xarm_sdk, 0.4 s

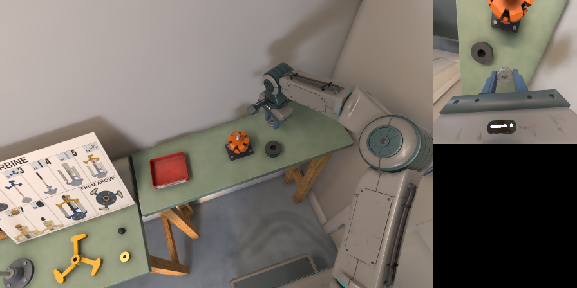R 647 -132 86, 1 1 -100, 95 30 1, 34. Base. Camera 198 123 907, 47 -5 -88, -30 -95 -11
arm.set_servo_cartesian([646.9, -131.8, 86.1, 179.5, -0.3, 107.6])
arm.set_gripper_position(263)
base.move(0.0, 0.0, 0.0)

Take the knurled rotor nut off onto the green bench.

arm.set_servo_cartesian([652.7, -165.3, 21.9, 179.6, -0.4, 90.6])
arm.set_gripper_position(188)
